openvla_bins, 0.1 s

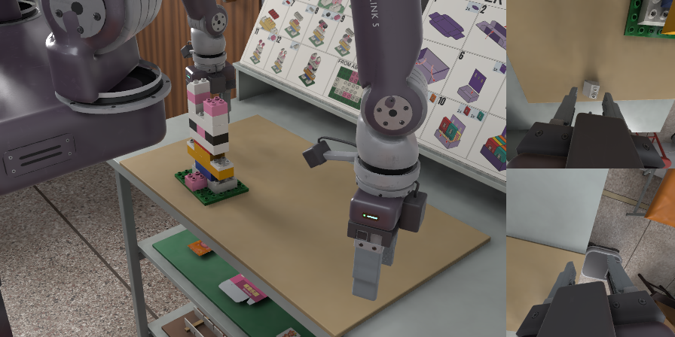R 145 122 746, 0 87 50, -44 45 -78, 60. L -89 -108 1360, 1 87 50, -91 22 -36, 48. Base. Camera 639, -1 -87 -50

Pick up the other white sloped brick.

128 128 128 128 128 128 164 128 131 130 128 128 128 131 128 128 128
